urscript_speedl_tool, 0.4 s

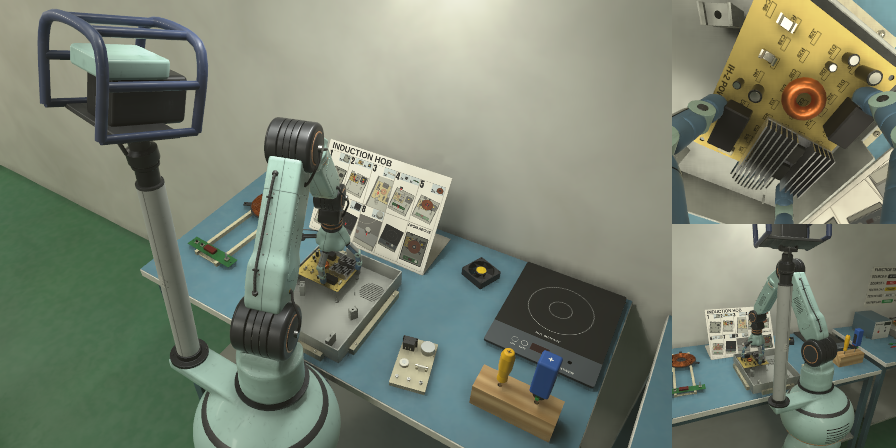R -54 1128 1157, 1 100 0, 53 0 85, 114, tips 0 -60 148, 61 34 147, -56 33 148. Base. Camera 1201, -3 64 77, 100 4 0

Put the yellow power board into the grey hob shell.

speedl(in_tool([-0.001, -0.006, 0.080, 0.00, 0.00, 0.00]), a=5)
rq_move(77)
set_thumb([0.000, -0.005, 0.000])
set_index([0.000, 0.003, -0.002])
set_middle([0.000, 0.000, 0.000])
set_base([0.000, 0.000, 0.000])
